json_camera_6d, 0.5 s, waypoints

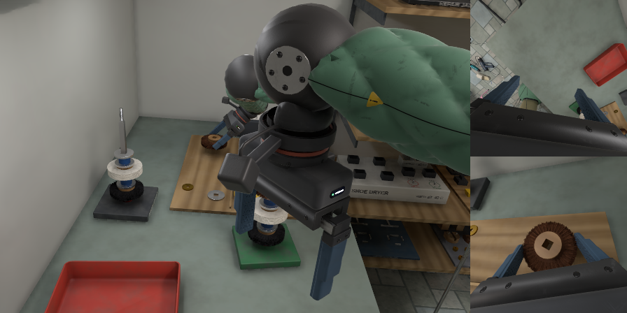R -77 -65 1598, -74 63 22, -16 -48 86, 98. L 48 101 453, -6 88 48, -61 -41 68, 110. Base. Camera 777, 6 -88 -48
{"right": {"position": [-0.077, -0.065, 1.598], "rotation": [-0.652, -0.606, -0.455, -0.156, -0.481, 0.863], "gripper": 0.098}, "left": {"position": [0.048, 0.101, 0.453], "rotation": [-0.792, 0.250, -0.557, -0.608, -0.410, 0.680], "gripper": 0.110}, "base": [0.000, 0.000, 0.000]}

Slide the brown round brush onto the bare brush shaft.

{"right": {"position": [-0.085, -0.140, 1.534], "rotation": [-0.647, -0.590, -0.482, -0.201, -0.478, 0.855], "gripper": 0.088}, "left": {"position": [0.048, 0.101, 0.453], "rotation": [-0.792, 0.249, -0.558, -0.608, -0.411, 0.680], "gripper": 0.110}, "base": [0.000, 0.000, 0.000]}
